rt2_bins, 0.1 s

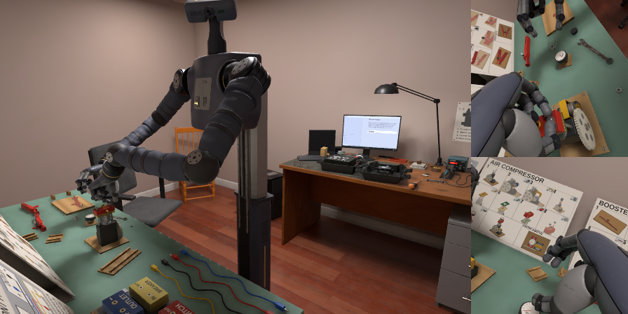R 499 -279 983, 29 51 -81, 83 29 47, 46, tips 15 16 124, 24 77 126, 7 77 126, -10 40 66, -21 39 60. L 471 -62 989, 0 1 -100, -40 91 1, 0, tips 17 -34 106, 19 -55 107, 7 -44 68, -10 -40 60, -21 -39 55. Base. Camera 637 978 1383, -54 -81 -23, -83 56 -2

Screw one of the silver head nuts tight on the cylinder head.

0 128 128 128 128 128 128 132 128 128 128 128 128 128 128 128 128 128 128 128 128 128 128 127 128 128 129 128 91 255 128 127 128 128 128 128 128 128 128 128 128 128 128 129 127 128 128 128
